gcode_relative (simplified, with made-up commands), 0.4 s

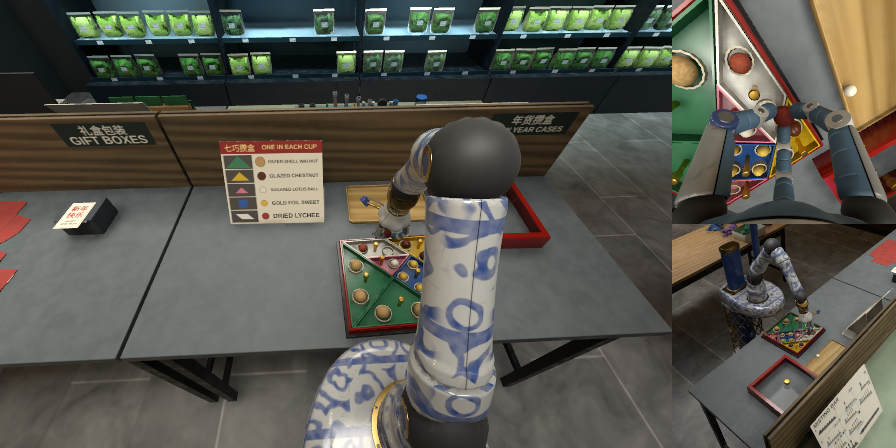R 545 -38 90, 24 0 -97, 48 -87 12, 19, tips 0 -18 145, 14 8 146, -16 9 146. Base. Camera 17 147 749, 65 -3 -76, -5 -100 0

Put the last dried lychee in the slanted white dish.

G91 G1 X-18.8 Y-4.4 Z-27.7 A0.0 B0.4 C0.0 S4.3
